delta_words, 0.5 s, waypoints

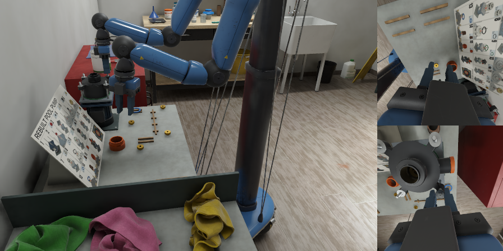R -391 463 1322, -1 100 0, -26 0 97, 23. L -222 466 905, -8 100 -1, -97 -7 25, 32. Base. Camera 724, 1 50 86, 100 -1 0

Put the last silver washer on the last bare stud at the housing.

R right 1 down 9 close 4 B500500500
